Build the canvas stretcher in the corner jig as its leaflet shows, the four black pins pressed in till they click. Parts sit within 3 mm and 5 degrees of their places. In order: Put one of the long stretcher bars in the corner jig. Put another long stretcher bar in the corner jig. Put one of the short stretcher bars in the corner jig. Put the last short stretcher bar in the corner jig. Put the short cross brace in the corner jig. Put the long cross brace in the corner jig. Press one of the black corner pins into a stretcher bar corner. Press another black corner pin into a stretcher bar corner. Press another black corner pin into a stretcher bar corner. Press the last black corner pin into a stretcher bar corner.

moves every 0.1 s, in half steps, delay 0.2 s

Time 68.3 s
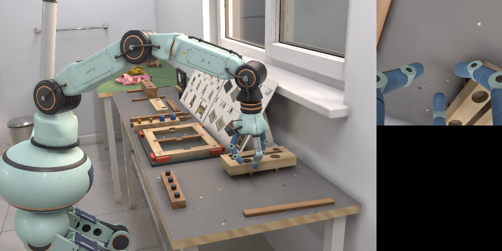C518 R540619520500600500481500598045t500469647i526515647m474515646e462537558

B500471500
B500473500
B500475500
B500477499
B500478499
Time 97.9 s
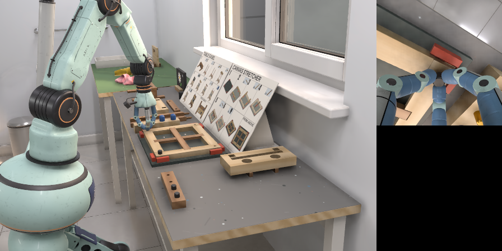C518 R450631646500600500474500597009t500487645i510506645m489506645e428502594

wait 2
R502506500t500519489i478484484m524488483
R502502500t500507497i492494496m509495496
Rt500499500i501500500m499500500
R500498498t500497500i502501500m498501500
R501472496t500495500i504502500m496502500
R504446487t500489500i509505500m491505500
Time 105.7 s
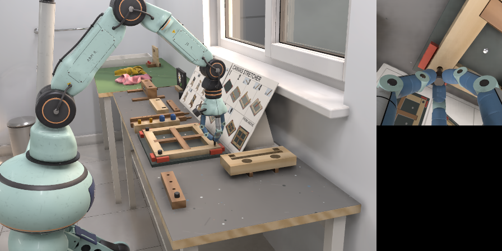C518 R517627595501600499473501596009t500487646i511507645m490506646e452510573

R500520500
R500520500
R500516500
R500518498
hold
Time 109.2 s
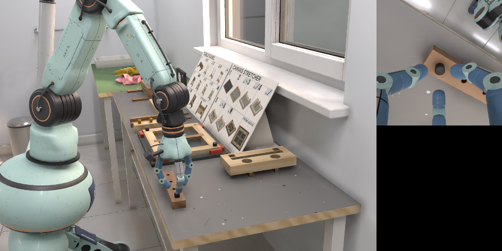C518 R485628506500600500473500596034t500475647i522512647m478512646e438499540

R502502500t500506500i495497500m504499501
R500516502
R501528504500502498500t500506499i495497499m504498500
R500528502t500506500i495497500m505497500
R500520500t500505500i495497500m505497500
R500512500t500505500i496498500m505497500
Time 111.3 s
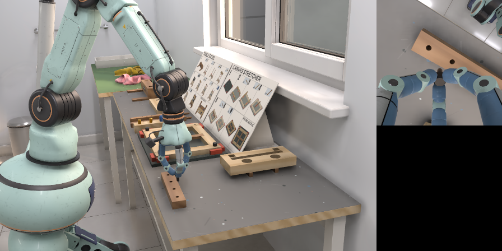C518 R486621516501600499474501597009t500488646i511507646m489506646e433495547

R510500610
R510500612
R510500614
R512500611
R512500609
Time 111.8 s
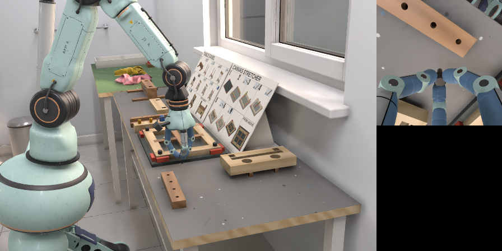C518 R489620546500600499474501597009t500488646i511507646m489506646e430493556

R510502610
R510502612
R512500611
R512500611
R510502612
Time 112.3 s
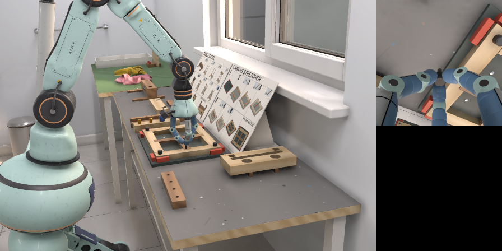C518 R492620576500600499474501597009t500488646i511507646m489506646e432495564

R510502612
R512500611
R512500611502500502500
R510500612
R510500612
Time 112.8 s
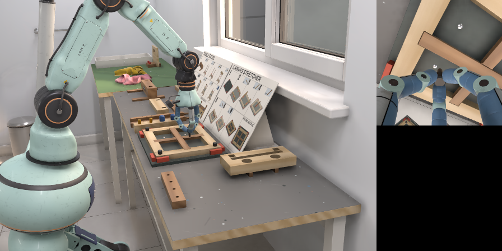C518 R495620606501600499474501597009t500488646i511507646m489506646e437499574

R510500612
R512502609
R512502607
R510500610
R509502604i470479474m531484475
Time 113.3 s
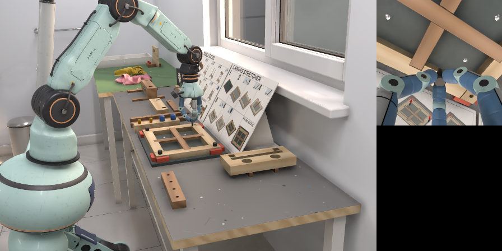C518 R498620636500600499474501597009t500488646i511507646m489506646e443508588

R507514578
R505526548
R503520522
Rt500520488i475482481m525487482
Rt500518489i478483483m523488484
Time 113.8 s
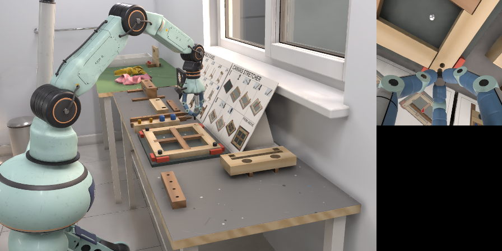C518 R500623659500600499474501597009t500488646i511506646m489507646e447520602

R500500498502500500500
hold
hold
R498510498
R498520498
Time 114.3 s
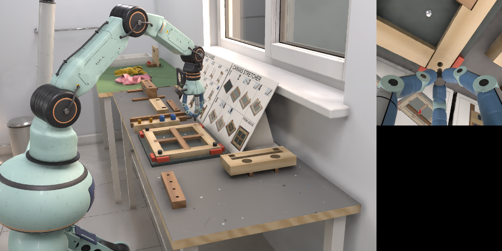C518 R500624660500600500474500597009t500488646i512506646m489507646e448521602

R498520498
R500518500
R500518500
R500520500
R500518500t500520489i476483482m524487483
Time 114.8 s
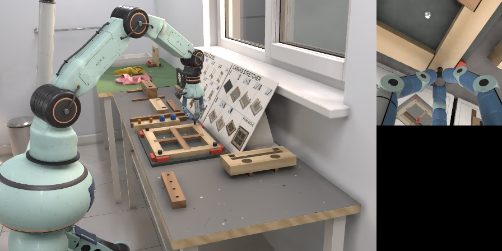C518 R499628659500600500474500597009t500488646i512506646m489507646e448522603

R500520500t501522487i473482479m527486480
R500518500t501525485i470480475m529484477
R498518500t501526483i469480473m530483475
hold
hold
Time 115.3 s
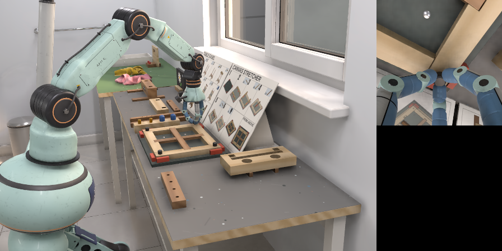C518 R500632659500600501474499597009t500488646i512506646m490506646e449524604

R500510500
hold
Rt500520489i476484482m524487483
R500506500t500507496i491494495m509495495
R500504500t500499500i501500500m499500500
Rt500497500i502501500m498501500
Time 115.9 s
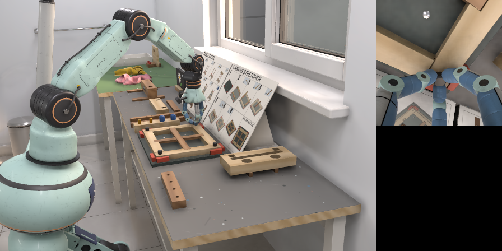C518 R500633659500600501474500597010t500488646i512506646m489506646e449524604

R498498500t500495500i504502500m496502500
R498474500t500482500i515509500m485509500
R495444497t500471500i525515500m473515500
R486420484t500477500i520512500m479512500
R469412470t500488500
R453422456
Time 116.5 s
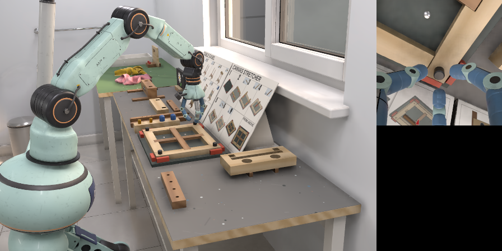C518 R499627659500600501474500597044t500469646i526514647m475514646e448521602

R444436446m499501500
R441446442
R443452444
R455464456
R469474468
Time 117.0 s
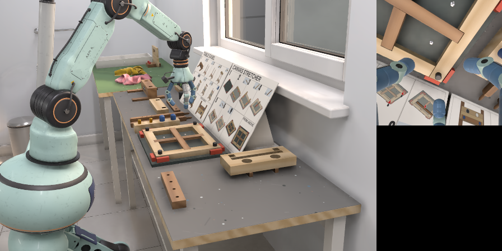C518 R487607648501600501474499597070t500457646i537521646m463521646e435503589

R486488484
R495496495
hold
hold
hold
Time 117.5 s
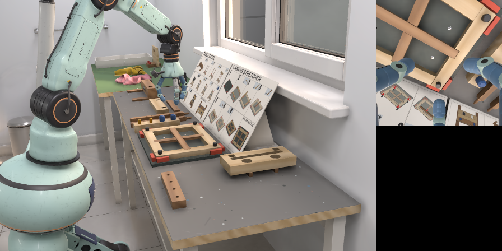C518 R480601640500600501474499597070t500457646i537521646m463522646e429497581

hold
hold
hold
hold
hold
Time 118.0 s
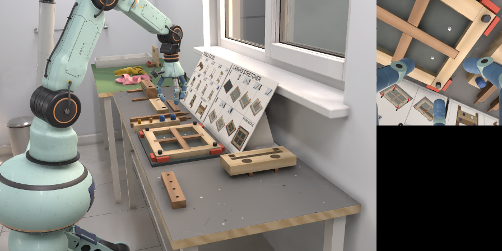C518 R480601640500600500474500597070t500457646i537521646m463522646e429497581

hold
hold
hold
hold
hold
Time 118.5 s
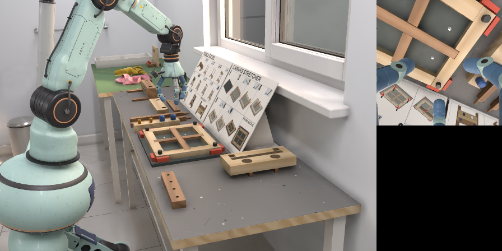C518 R480601640500600500474500597070t500457646i537521646m463522646e429497581

done
